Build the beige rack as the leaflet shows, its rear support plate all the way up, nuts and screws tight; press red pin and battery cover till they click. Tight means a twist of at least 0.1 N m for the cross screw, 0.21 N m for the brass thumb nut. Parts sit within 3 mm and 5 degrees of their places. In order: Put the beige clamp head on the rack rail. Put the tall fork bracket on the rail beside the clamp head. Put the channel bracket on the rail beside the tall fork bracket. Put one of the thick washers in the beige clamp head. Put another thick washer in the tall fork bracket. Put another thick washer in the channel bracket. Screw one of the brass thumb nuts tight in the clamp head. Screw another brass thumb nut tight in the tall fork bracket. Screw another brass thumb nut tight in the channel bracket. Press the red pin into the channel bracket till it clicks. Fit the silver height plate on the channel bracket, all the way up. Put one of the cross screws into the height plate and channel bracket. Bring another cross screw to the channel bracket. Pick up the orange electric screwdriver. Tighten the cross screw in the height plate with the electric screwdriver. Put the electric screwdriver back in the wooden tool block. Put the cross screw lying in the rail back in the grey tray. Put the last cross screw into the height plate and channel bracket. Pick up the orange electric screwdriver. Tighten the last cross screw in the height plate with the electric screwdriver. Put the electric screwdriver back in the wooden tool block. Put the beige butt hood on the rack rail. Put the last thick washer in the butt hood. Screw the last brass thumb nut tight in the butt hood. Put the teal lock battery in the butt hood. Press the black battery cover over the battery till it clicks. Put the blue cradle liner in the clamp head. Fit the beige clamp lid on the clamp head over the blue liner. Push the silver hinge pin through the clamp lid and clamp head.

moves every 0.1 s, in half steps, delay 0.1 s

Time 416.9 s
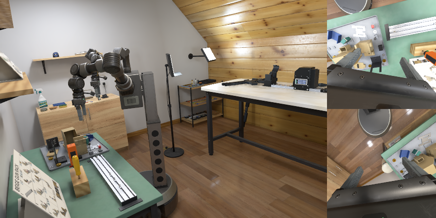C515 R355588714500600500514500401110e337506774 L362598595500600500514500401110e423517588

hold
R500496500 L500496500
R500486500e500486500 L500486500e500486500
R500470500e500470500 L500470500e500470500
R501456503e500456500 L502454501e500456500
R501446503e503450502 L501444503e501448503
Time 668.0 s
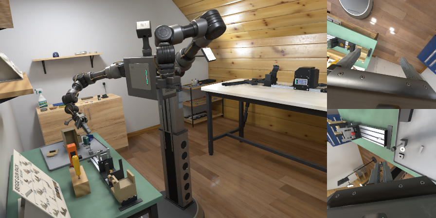C515 R363631606559568456447573543010e332552692 L502564489500600500567500426110e556483518

R555522386463492496500
R555520386463492496500
R555522386462494498500e522560422
R554522388463494499500e527560421
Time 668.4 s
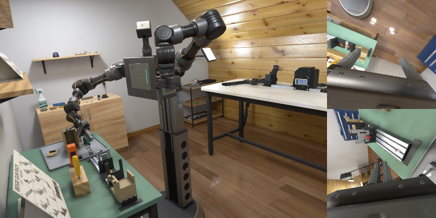C515 R374634584564555446447582520010e335564678 L502564489500600500567500426110e556483518

R556526389463496499500
R555524391463496499500
R555526393463498499500
R555524398465498500500
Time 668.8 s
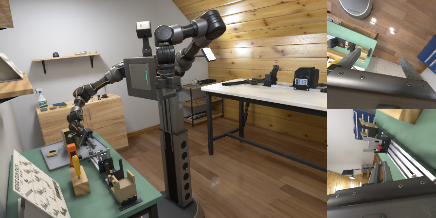C515 R384638563567540438448585498010e341576663 L502564489500600500567500426110e556483518

R554524407467500501500
R547520423474500501500
R536516445479502499500
R520508468488502500500
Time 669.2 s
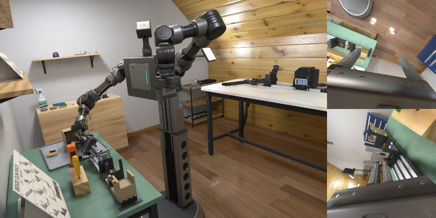C515 R394642546568526432448583479010e352587649 L502564489500600500567500426110e556483518

hold
hold
hold
hold
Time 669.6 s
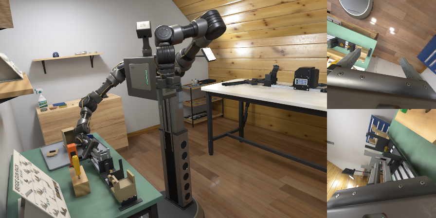C515 R396643541568523430448582476010e355590646 L502564489500600500567500426110e556483518

R505514496
R508526491
R513526487
R510514483
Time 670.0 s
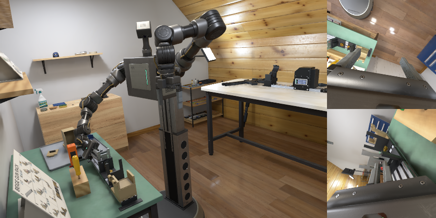C515 R397645541568522430448582476010e357591644 L502564489500600500567500426110e556483518

R511504481
R511500481
hold
R505500496
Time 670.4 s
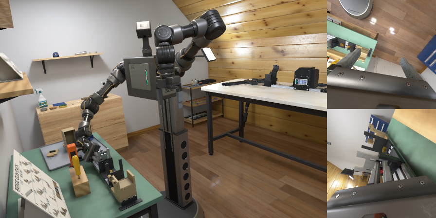C515 R399647537568522430448582476010e360592641 L502564489500600500567500426110e556483518

hold
hold
hold
hold
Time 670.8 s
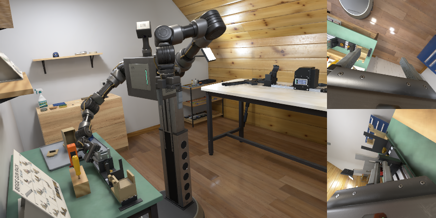C515 R399648537568523430448582476010e360592640 L502564489500600500567500426110e556483518

R504498498
R507498492501498498500
R504498493507498485500
R504498493517500473500
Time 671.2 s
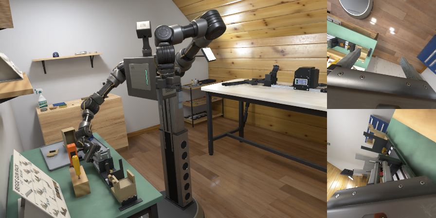C515 R400648537568523430448582476010e360592640 L502564489500600500567500426110e556483518

R504498493522500464500
R505500496524500465500
R500500500515500476500
R496500507
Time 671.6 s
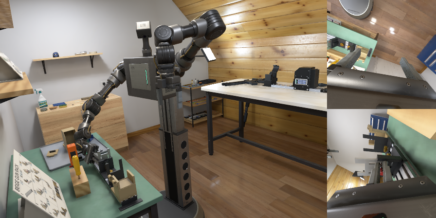C515 R399647537572517433465593487010e364594637 L502564489500600500567500426110e556483518

R495500509
hold
hold
hold
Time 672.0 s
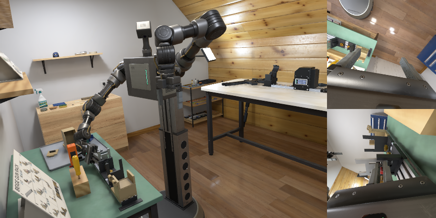C515 R399647537573516433469595489010e364594638 L502564489500600500567500426110e556483518

hold
R501500498492500514500
R501498498483500527500
R500498500475500537500
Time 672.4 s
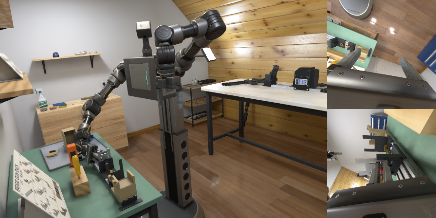C515 R399648537572517433467594488010e363594638 L502564489500600500567500426110e556483518

R502500501478500533500
R505500496484500523500
R505500491
R504500493
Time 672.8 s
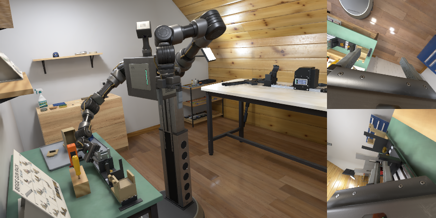C515 R399647537568522430449582476010e360592640 L502564489500600500567500426110e556483518

hold
hold
hold
R501500498
hold
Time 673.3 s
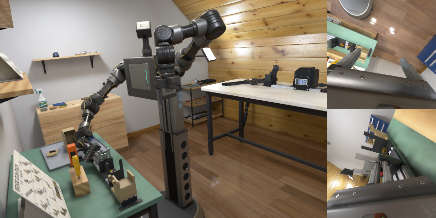C515 R400648537568522430447581475010e361592640 L502564489500600500567500426110e556483518

R503498499
hold
R504500500
R503502499
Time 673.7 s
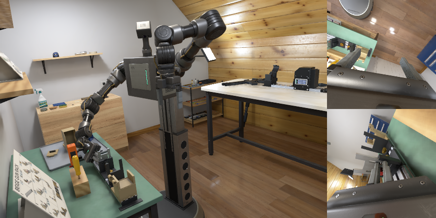C515 R400648537568522430447581475010e360592640 L502564489500600500567500426110e556483518

hold
R501504498
hold
R499502497
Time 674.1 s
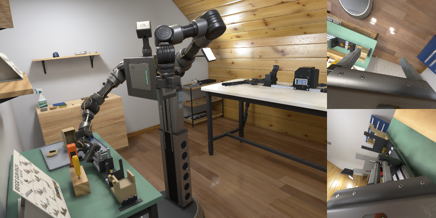C515 R400648537568522430448581475010e361593640 L502564489500600500567500426110e556483518

hold
R499500497
hold
R501498498
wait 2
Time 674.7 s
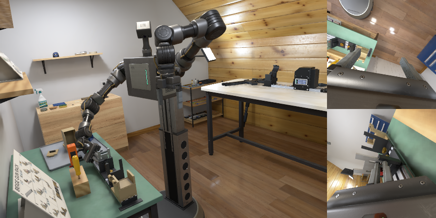C515 R400648537568522430448581475010e361592640 L502564489500600500567500426110e556483518

R502500497
R503500495
R504502493502500497500
R504502493508500486500
R504502493518500474500
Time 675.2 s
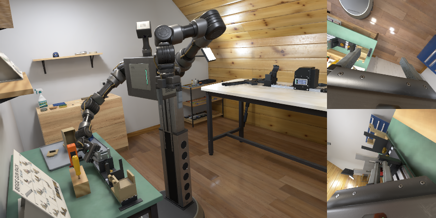C515 R400648537568522430449582476010e361592639 L502564490500600500567500426110e556483518

R504502493524500465500
R503502495524500465500
R500502500516500477500
R496502507509500489500
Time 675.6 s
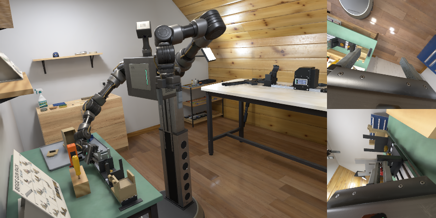C515 R400648537573516433468594487010e364594637 L502564489500600500567500426110e556483518

R495502509
hold
hold
hold
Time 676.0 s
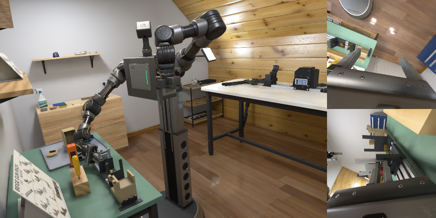C515 R399648538573516434470595490010e364594637 L502564489500600500567500426110e556483518

hold
R501500498492500514500
R501498498481500528500
R501498498475500537500
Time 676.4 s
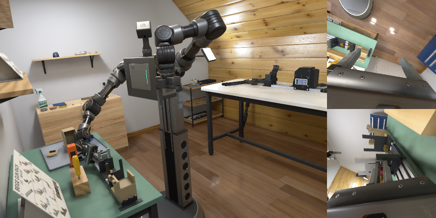C515 R399648537572518433465593487010e364594637 L502564489500600500567500426110e556483518

R503500499476500535500
R503500495484502523500
R507500492
hold
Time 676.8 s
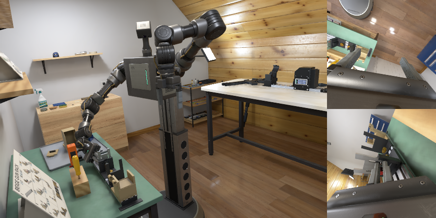C515 R399648537568522430448581475010e361592640 L502564489500600500567500426110e556483518

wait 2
R503500499
hold
R503498499
hold
R504500500
hold
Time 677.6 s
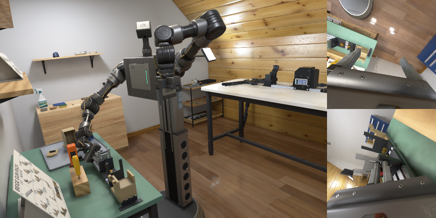C515 R400648537567522430447581475010e361593640 L502564489500600500567500426110e556483518

R504502500
R503504499
hold
R501504498
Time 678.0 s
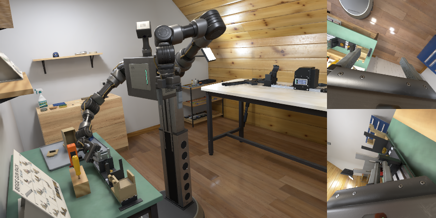C515 R400648537568522430448581475010e361593640 L502564489500600500567500426110e556483518

R499504497
R499502497
R499500497
hold
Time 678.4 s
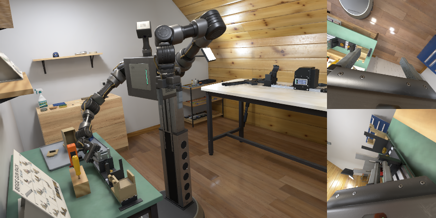C515 R400648537568522430448581475010e361593640 L502564489500600500567500426110e556483518

R499498497
R501498498
R503498499
hold
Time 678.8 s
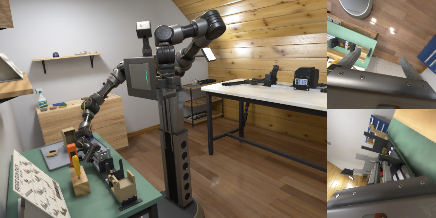C515 R400648537568522430447581475010e361593640 L502564489500600500567500426110e556483518

R504502498
R505502496
R506502494502500497500
R506500494511498486500
